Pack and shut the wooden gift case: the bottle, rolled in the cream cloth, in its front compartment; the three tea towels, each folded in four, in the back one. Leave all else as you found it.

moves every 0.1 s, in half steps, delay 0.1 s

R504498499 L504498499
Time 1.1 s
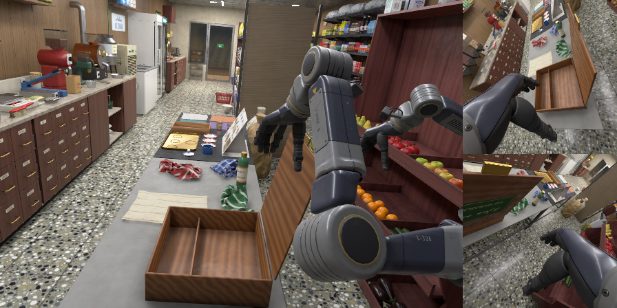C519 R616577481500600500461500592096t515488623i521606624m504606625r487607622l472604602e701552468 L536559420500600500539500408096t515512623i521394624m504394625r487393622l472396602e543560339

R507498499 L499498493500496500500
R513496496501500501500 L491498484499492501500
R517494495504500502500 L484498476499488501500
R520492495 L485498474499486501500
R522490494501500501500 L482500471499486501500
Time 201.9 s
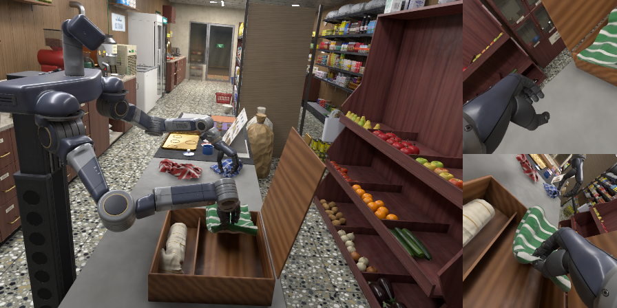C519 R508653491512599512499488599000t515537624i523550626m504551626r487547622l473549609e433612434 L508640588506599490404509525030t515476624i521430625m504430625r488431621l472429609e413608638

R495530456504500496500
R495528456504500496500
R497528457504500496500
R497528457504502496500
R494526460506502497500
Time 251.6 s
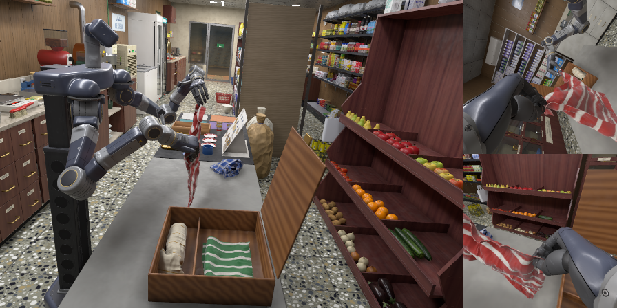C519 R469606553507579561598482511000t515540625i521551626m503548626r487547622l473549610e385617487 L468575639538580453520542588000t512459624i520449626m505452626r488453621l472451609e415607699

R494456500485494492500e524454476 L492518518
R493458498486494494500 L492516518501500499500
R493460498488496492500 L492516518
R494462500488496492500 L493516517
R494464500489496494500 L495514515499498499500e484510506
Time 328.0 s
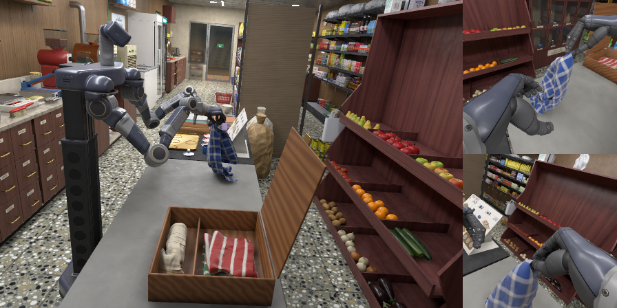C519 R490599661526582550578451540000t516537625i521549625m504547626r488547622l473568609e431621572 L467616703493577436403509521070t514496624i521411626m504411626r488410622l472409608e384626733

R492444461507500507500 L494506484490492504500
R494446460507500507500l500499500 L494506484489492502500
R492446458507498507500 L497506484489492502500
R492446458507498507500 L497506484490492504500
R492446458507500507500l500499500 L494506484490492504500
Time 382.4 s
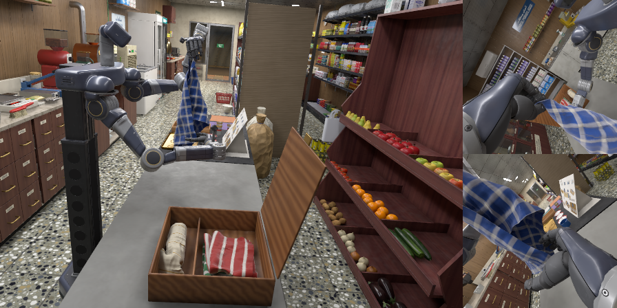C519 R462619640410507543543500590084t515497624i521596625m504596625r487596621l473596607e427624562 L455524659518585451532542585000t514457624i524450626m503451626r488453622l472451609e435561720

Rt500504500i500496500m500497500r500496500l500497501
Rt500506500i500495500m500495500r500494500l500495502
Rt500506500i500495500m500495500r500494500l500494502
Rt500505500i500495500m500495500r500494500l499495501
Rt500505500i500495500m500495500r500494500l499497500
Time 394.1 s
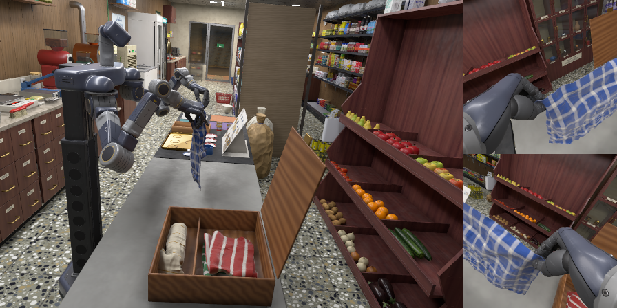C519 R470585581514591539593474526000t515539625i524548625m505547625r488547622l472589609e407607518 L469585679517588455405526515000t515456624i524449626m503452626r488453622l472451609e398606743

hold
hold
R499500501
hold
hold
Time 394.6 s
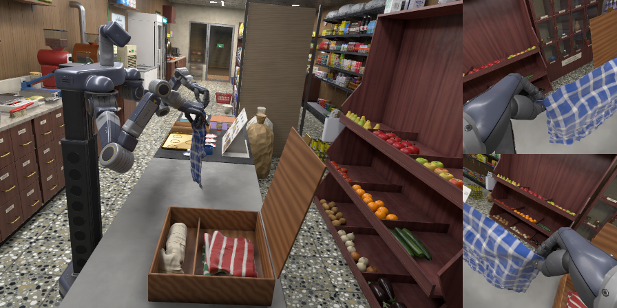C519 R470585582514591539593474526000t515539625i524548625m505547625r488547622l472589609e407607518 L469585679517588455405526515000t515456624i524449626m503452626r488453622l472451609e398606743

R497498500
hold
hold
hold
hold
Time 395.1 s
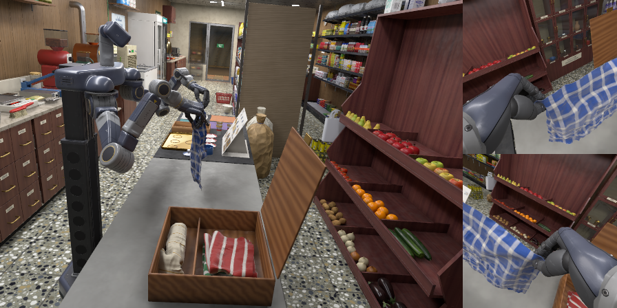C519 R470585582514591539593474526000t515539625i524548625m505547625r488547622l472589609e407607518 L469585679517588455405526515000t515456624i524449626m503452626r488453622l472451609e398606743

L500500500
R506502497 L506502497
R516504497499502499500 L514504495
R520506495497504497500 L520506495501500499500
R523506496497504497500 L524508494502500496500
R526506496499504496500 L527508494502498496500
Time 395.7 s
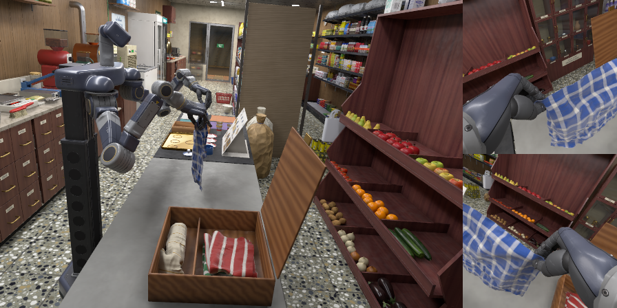C519 R475586581516591538593473525000t515539625i524548625m505547625r488547622l472589609e408607518 L474587678518588456405527516000t515456624i524449626m503452626r488453622l472451609e401606742

R527508494499504496500 L527508494502498496500
R530510492496504496500 L529508493
R533510492496504496500e504496502 L532510493503500497500
R534512493496504496500 L536510492504498496500
R536512492496504496500 L537512494
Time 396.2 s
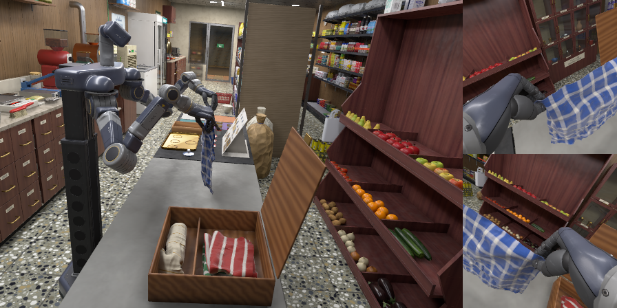C519 R484589579521592534593471522000t515539625i524548625m505547625r488547622l472589609e409607519 L483590676521588458406529515000t515456624i524449626m503452626r488453622l472451609e405607740

R537514494497504497500 L537516494503500497500
R539518495497502497500 L540516494e517498492
R541520495495502497500 L540518494503498497500e517498492
R541520495495502497500 L541522495e516502488
R540522497496502498500 L541524495e516504485
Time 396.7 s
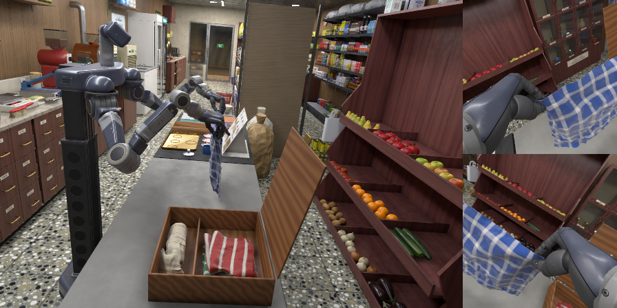C519 R495594577523592531593469521000t515539625i524548625m505547625r488547622l472589609e412608521 L493594675522589460406530516000t515456624i524449626m503452626r488453622l472451609e409606738

R537526496496502498500 L537526496501498499500
R531530499495504497500 L531530499503498497500
R524534503495504497500 L525534501
R515538508493502498500 L514538504501500499500
R504542510493502498500 L504542510503498500500
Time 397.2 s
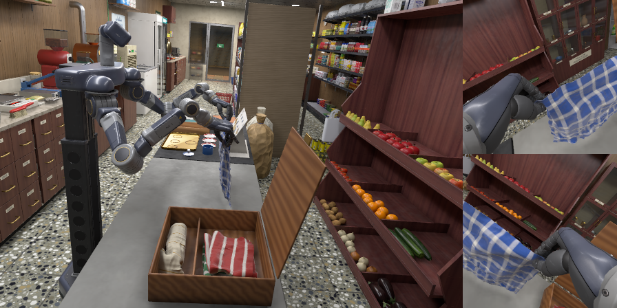C519 R505604577525593525593469521000t515539625i524548625m505547625r488547622l472589609e414611525 L503604674523589462406531516000t515456624i524449626m503452626r488453622l472451609e411610733

R491546514493502498500 L491546514504498499500
R481546514495502497500e480526505 L481546514506498497500
R471544515495502497500 L471544513506498497500e464528502
R464544514496502498500 L464542511507498499500
R458542510494502500500 L460540509508498500500
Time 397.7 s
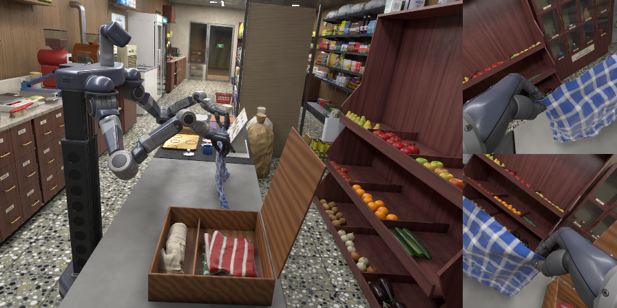C519 R501616580527594520593469521000t515539624i524548625m505547625r488547622l472589609e409617526 L499616678525591466406531515000t515456624i524449626m503452626r488453622l472451609e404617733

R456540507 L457540506508498500500
R453538504497500500500 L453538504507498499500
R452536503496500498500 L450536501507498499500
R450534501494502500500 L449536500507496499500
R449534500 L449536497508496500500e449530481
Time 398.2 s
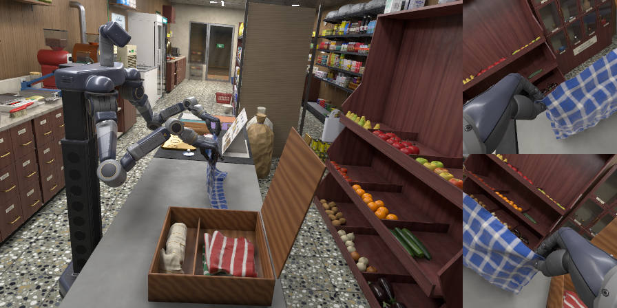C519 R487627582528595515593469521000t515539624i524548625m505547625r488547622l472589609e395630531 L486628679527593474406531515000t515456624i524449626m503452626r488453622l472451609e388629729

R449534500497500500500 L449534497508498500500e447526480
R451534499497500500500e442532525 L451532499507500499500e445530474
R452534500497502500500e440530529 L451534499506498500500e444532467
R453534499496502501500e438530539 L452534497506498500500
R453534499e435530547 L453532499506500500500
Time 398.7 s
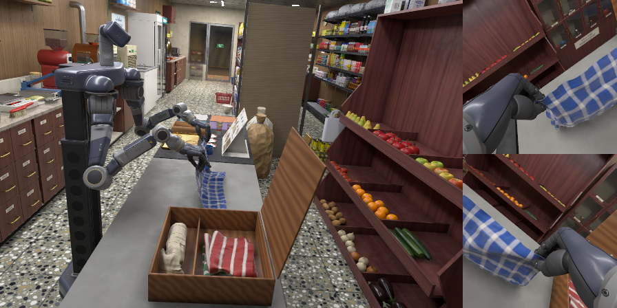C519 R476636582529595513593469520000t515539624i524548625m505547625r488547622l472589609e381638537 L474636679528594480406531515000t515456624i524449626m503452626r488453622l472451609e376635723

R453534499497500500500e435526550 L456532499506500500500
R456530499e435516542 L456530499506498500500
R459526499497500500500e440496505 L458528498504498499500e441490499
R459528499497500500500e444472456 L459526499504498499500e446454559
R459530499e454446412 L459528499e458426594
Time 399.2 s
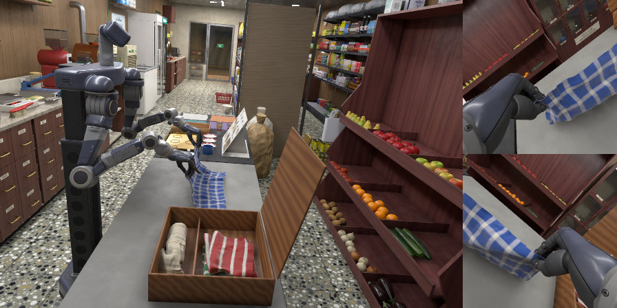C519 R464644582530595510593469521000t515539624i524548625m505547625r488547622l472589609e363642547 L463645679529594485406531515000t515456624i524449626m503452626r488453622l472451609e359639715

R459528502499500501500e467432400 L460528498501500501500e471418590
R460526501e478430412 L460526498503500500500e480424574
R465524499499502501500e484436431 L463524498503500500500e487434557
R465522499e489442446 L466522498e490442543
R466520501499500499500e490450456 L466520498503500500500e494452535
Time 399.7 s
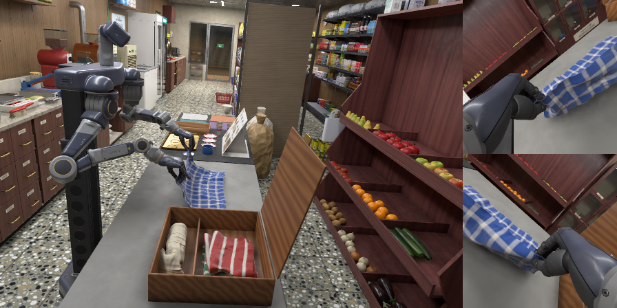C519 R453652582529595508593469521000t515539624i524548625m505547625r488547622l472589609e353623523 L452652679529595487406531515000t515456624i524449626m503452626r488453622l472451609e351616738

R470520500e492456464 L469518498e497460527
R473516500e496464474 L473516500e497466521
R475516499499500501500e497470479 L476516500501498499500e499470517
R477514499e498474483 L479514500e501476513
R482510500e501478486 L480510499e501482510
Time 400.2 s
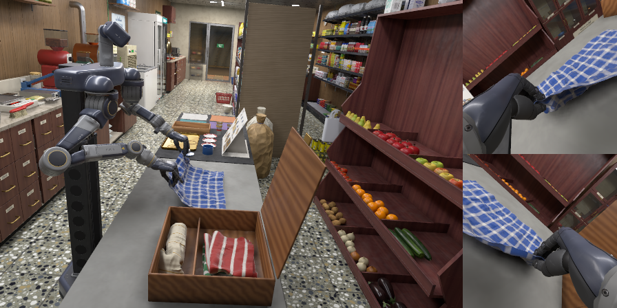C519 R447657581530595507593469521000t515539624i524548625m505547625r488547622l472589609e352615517 L446657679530595490406531515000t515456624i524449626m503452626r488453622l472451609e350608743

R487506501e500488492 L489506499501500501500e500490506
Re500496497 L494502500e501498501
Le501498501
hold
R499500499499500499500
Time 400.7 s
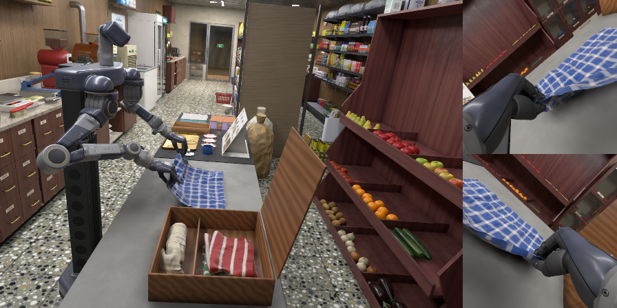C519 R445658582530595507593470521000t515539624i524548625m505547625r488547622l472589609e352612515 L444658679529595490406531515000t515456624i524449626m503452626r488453622l472451609e350606744

hold
hold
hold
hold
hold
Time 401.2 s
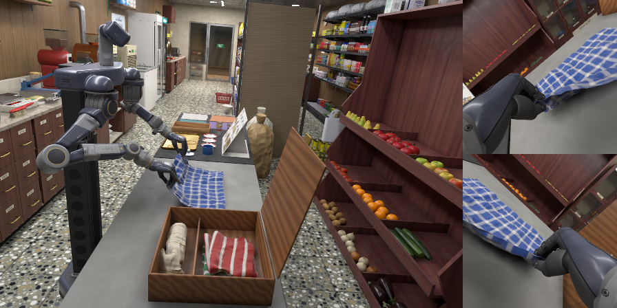C519 R445658582530595507593469521000t515539624i524548625m505547625r488547622l472589609e351612515 L444658679529595490406530515000t515456624i524449626m503452626r488453622l472451609e350606744

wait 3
R510494499500502500500e523498490 L508496500e519496510
R520490498500502503500e545494481 L520490501501498501500e542492517
R527488500498502504500e558490478 L528488502e557486522
R531486499e558492483 L533486500503496503500
R537484499500502503500 L537484502503496503500
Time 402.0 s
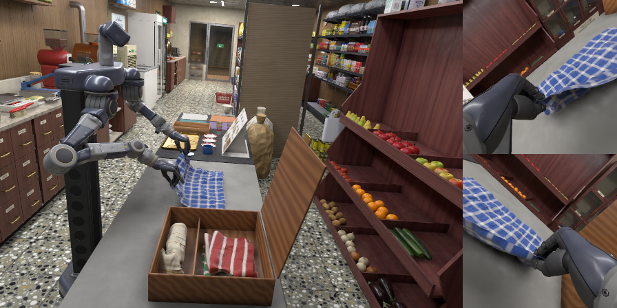C519 R451656581528596506594471520000t515539624i524549625m505547625r488547622l472589609e362610511 L449656679528596492405529514000t515456624i524449626m503452626r488453622l472451609e361604748

R538484498498504504500 L538482504501496504500
R543486500498504504500 L542484502501496504500
R548488500498504504500e555510507 L547490501501496504500e559500501
R552496499500504506500e556510509 L551496500503498506500e561502496
R554502500500504506500e560506511 L554502500503498506500e565500495
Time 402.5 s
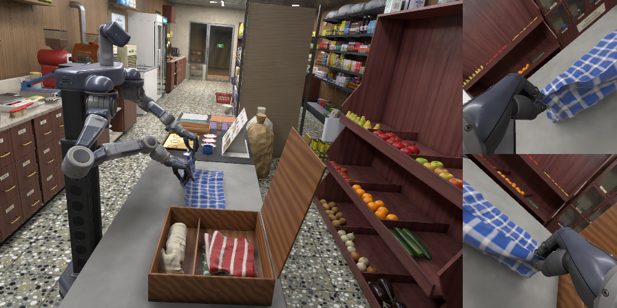C519 R462653581524597504595476517000t515539624i524549625m505547625r488547622l472589609e375611511 L460653679524597493404524511000t515456624i524449626m503452626r488453622l472451609e374603750

R555506502498504507500 L557506500501496507500
R558508502498504507500 L558506502501496507500
R557512500498504507500 L558510502501496507500
R554516500498504507500 L554518500501496507500
R551524500500504508500 L551526500500498508500e556490485
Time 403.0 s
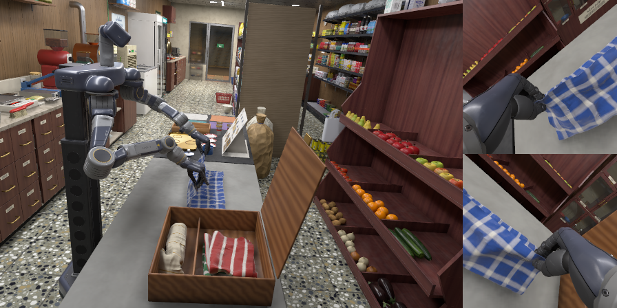C519 R479656581516599502598484514000t516539624i524549625m505547625r488547622l472589609e395611515 L478656680516599495402516508000t515456624i524449626m503452626r488453622l472451609e395602747

R549530501498504510500 L548530500501498510500
R547534501498504510500 L547532501501496510500
R544534501498504510500e547494523 L544534501501496510500
R538534501500504508500e544492522 L538534501501496510500
R534534502500504508500 L535534501501496507500
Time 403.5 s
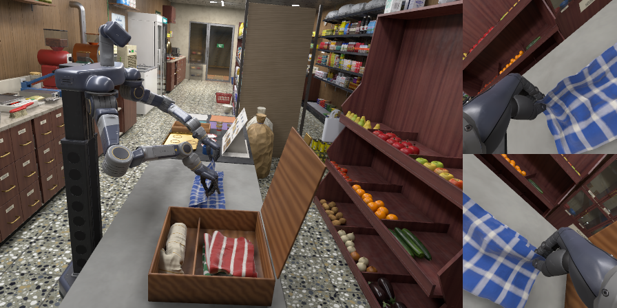C519 R492666582506600501599494510000t516539624i524549625m505547625r488547622l472589609e408610520 L490666680505600496400505506000t515456624i524449626m503452626r488453622l472451609e409600741

R530536500500504508500 L530534500501496507500
R526534499500504508500 L524534500500498508500
R521532500498504507500 L520534501500498508500
R517530501498504507500 L517530501501498507500
R514526501500502506500 L516524499501498507500e527498479
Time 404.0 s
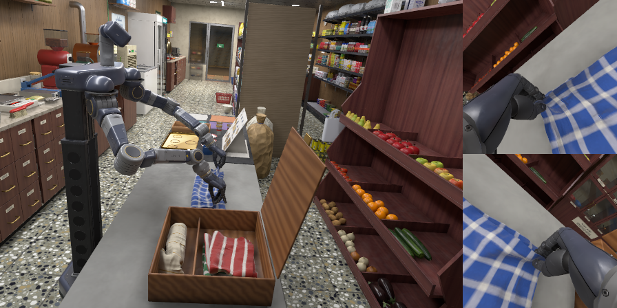C519 R499675582497600500600503507000t516539624i524549625m505547626r488547622l472589609e416611527 L497676680497600497400497503000t515456624i524449626m503452626r488453622l472451609e416602735

R511520501500502506500 L511520501501498504500e522498483
R504510499 L506510500501498501500
hold
R497498500
hold
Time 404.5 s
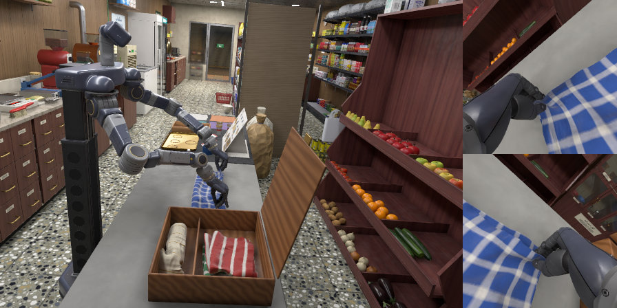C519 R500678582495600500600505506000t516539624i524549625m505547626r488547622l472589609e418611529 L499678680495600497400495502000t515456624i524449626m503452626r488453622l472451609e419602733

hold
L497500500499500501500
Rt501514494i496492496m499499498r499504501l500498500 Lt502487494i496509496m501502497r499496500l499496500
Rt500500498i498504500m498511500r499510501l500492501 Lt501503498i497496499m500489500r499489501l498488501
Rt500487500i498517500m499517501r500519500l502485500 L499498501t500517501i499483501m500484500r499481500l500480500
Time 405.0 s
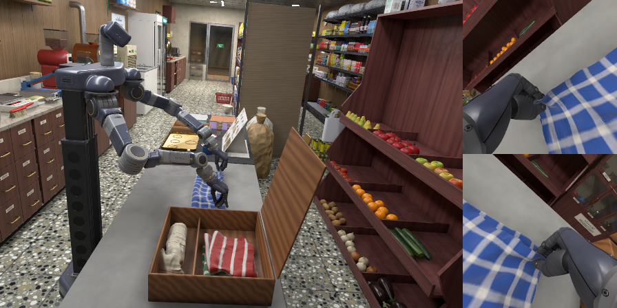C519 R500678582495600500600505506000t515540624i523550626m505549625r487548622l472586610e418611529 L499678680494600496400494502000t514456623i523448626m503451625r487450622l472449609e419602733

Rt501484501i499519500m500519501r499517501l502487498 Lt501521501i499483500m501482500r500485500
Rm500512500r500509500l501493498 Lt500517501i499487499m501487499r501492499l501492499
Ri499506499r501505499l499499499 Lt500507500i499496499m501493500r501494500l501495499
Ri500501500r501504499 Lm500498500
hold
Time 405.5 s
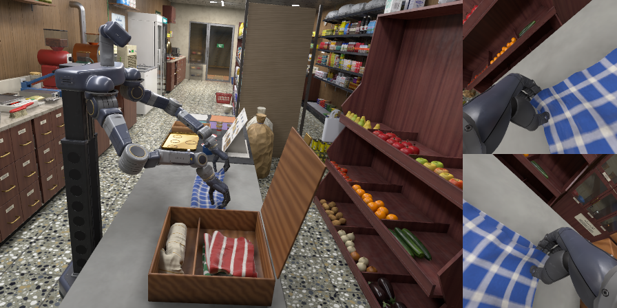C519 R500678582495600499600505506030t515524624i521570625m504569626r488568622l472571610e418611529 L499678680494600496400494502031t515476624i521430625m504430625r488431622l473429609e419602733

hold
Rt500501500 L499498499t500499500
R500498500
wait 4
L500498500
hold
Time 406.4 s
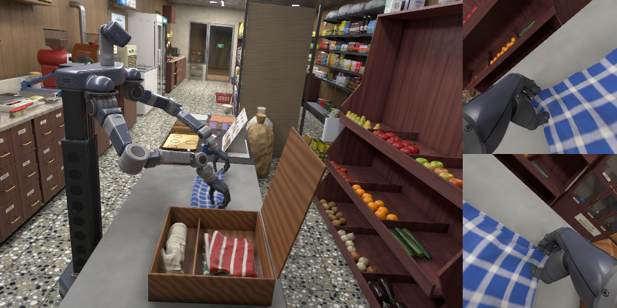C519 R501678582495600499600505506030t515525624i521570626m504569626r488570622l472571609e418611529 L499678680494600497400494502030t515475624i521431625m504431625r488430622l473428609e419602733

hold
hold
R499484499500498500500t500493500i500506500m500506500r500506500l500507500 L497484500
R500468500501496499500t500485500i500514500m500515500r500513500l500515500 L497470503500500497500
R499460501500494497500t500485500i500514500m500515500r500513500l500515500e506478489 L498462504
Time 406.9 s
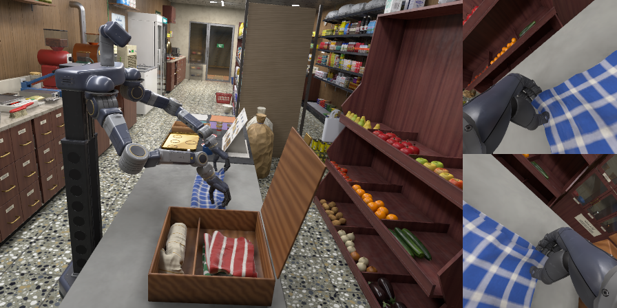C519 R501675582495600500600505507043t515518625i521576626m504576626r488576622l472579610e418610528 L499675680495600497400495502030t515475624i521431625m504431625r488430622l473428609e418601734

R496460501499492499500r500510500 L498458504
R496462504500490500500 L497460503500502497500
R495464510501486499500l500501499 L496462504499502496500
R495470515500482497500l500502499 L494468505497502497500e497480511
R492476521500480497500l501500500 L494474505497502497500
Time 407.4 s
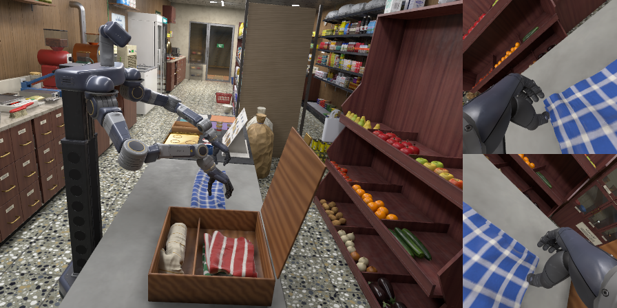C519 R500666583497600499599503517062t515508624i521585626m504586626r488586622l472588609e419605525 L499666681498600496400498503030t515475624i521431625m504431625r488430622l473428609e417597736

R489480523501476499500 L491476505497504497500
R489482526501474499500l500498500 L491478505497504497500
R487484530501472499500l499500500 L491478505499504496500
R485484532500472500500l500500499e511482501 L488478505497504494500
R487482530500472500500e513480502 L488478505496504496500
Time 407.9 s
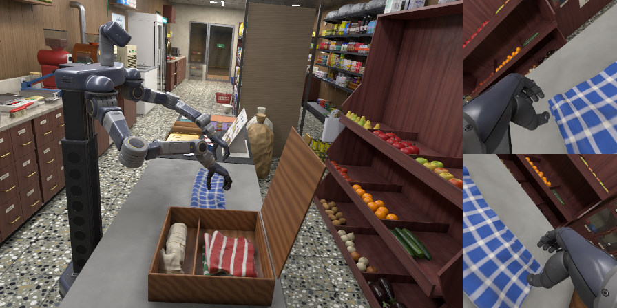C519 R497661591498600499591502542062t515508624i521585626m504586626r488586622l472588609e420601524 L497659683501600494400502507030t515475624i521431625m504431625r488430622l473428609e413594741

R487482530501470499500e511486503 L490476506496504496500
R485482532501468499500 L490476506496504496500
R485482532501468499500l500500501 L488476505496504496500
R485482532501468499500 L490476506497504494500
R485484532501468499500 L490476506497504494500
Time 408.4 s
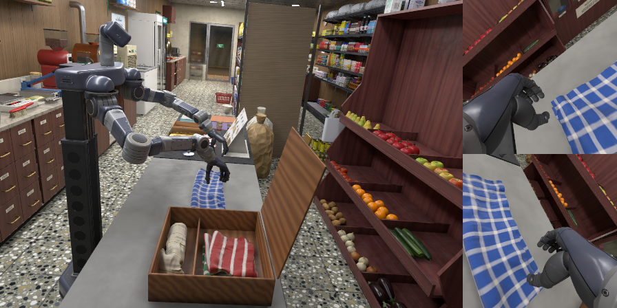C519 R495657599499600499576501565062t515508624i521585626m504586626r488586622l473588609e422598525 L495654684505599490401506510030t515475624i521431625m504431625r488430622l473428609e408592744

R484488536501468499500 L490478506497504497500
R482494537500470500500 L487478506496506498500
R481502536500470500500e517500519 L485478508495506497500
R479508537500470500500 L485478508496506496500
R479510537500470500500 L485478508496506496500e482486510
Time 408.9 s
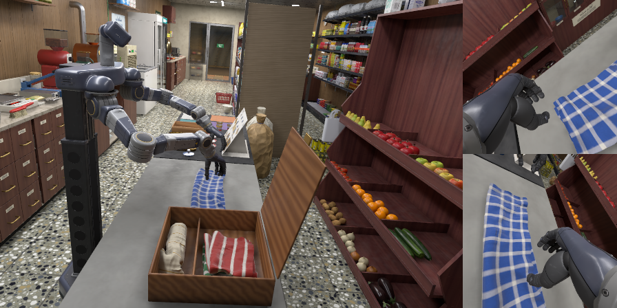C519 R490656610500600500552500586062t515508624i521585626m504586626r488586622l473588610e426598529 L492647686508599486402510515030t515475624i521431625m504431625r488430622l473428609e402589748

R479512537500470500500 L487480506495506497500e481486512
R481512536501472499500 L487480506493506498500e482486510
R482510534501474499500 L488482508495506497500e484484509
R483510532500474500500 L487482506495506497500e484492506
R483510532500476500500 L487482506496504498500e484494506
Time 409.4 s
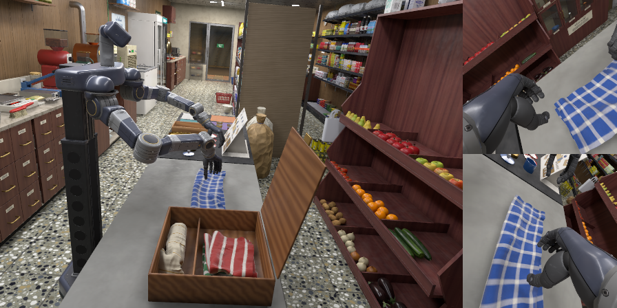C519 R486659620500600500527500596062t515508624i521585626m504586626r488586622l473588610e430601536 L489642688510598481403514520030t515475624i521431625m504431625r488430622l473428609e396585751

R483510529500478500500 L488484505496504498500e488490505
R484508525500480500500 L490484504496504498500e488492505
R486508523500480500500 L490486504497504497500
R487508522500482500500 L490488504497504497500
R489506518500486500500 L491490502
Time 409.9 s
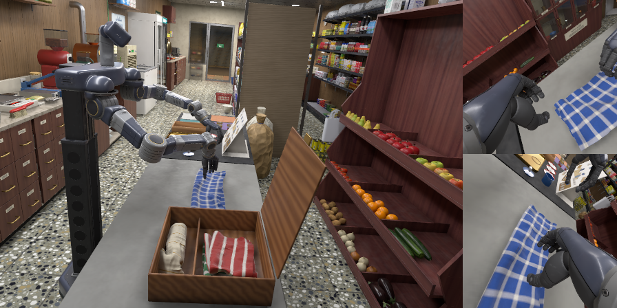C519 R482662628500600500508500600062t515508624i521585626m504586626r488586622l473588610e433603543 L487639690511597477404517523030t515475624i521431625m504431625r488430622l473428609e392584753

R491504514500488500500 L493490501497502500500
R494500508
hold
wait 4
R499500496
L497498497
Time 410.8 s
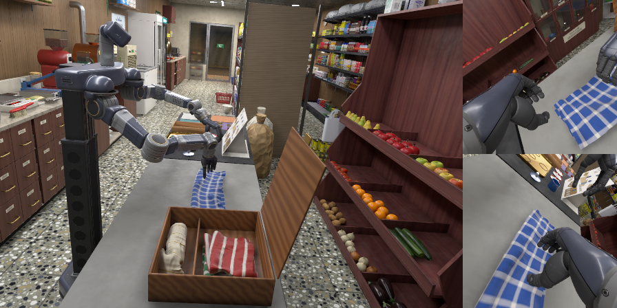C519 R481662630500600500503500600062t515508624i521585626m504586626r488586622l473588610e434604545 L486638690511596476404517524030t515475624i521431625m504431625r488430622l473428609e390584753

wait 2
L499498499
hold
R497506500500498500500
R496512498
R494518500
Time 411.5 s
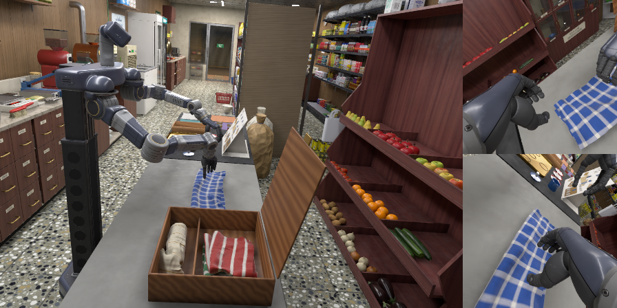C519 R481664630500600500502500600062t515508624i521585626m504586626r488586622l473588610e434604545 L486638690511596476404517524030t515475624i521431625m504431625r488430622l473428609e391584753

R494524500500498500500
R494528500
R494530500501498499500e498510507
R493530501501498499500
R493532501500498500500
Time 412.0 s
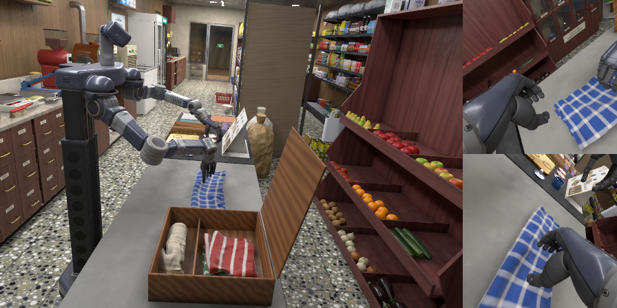C519 R480671630500600500500500600062t515508624i521585626m504586626r488586622l473588610e433608546 L486638690511596476404517524030t515475624i521431625m504431625r488430622l473428609e391584753

R494532500500498500500
R496530498
R496528498
R496526498
R497520500
